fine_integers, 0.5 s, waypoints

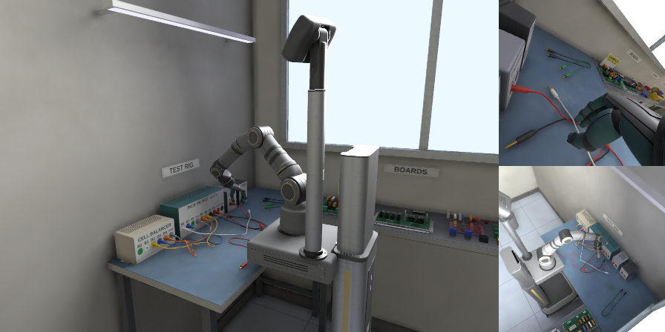R 464 -205 97, 11 -3 -99, -65 -75 -5, 20, tips 13 23 105, 18 55 106, 4 56 106. Base. Camera -375 1066 625, 50 -84 -22, -86 -51 -2
46377,-20494,9748,-29285,10969,-1729,1977,1272,2324,10464,1761,5533,10552,357,5588,10581,0,0,0

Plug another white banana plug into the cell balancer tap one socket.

45396,-29782,6679,-27173,16236,-1656,1965,1265,2334,10464,1686,5546,10550,360,5575,10577,0,2,0
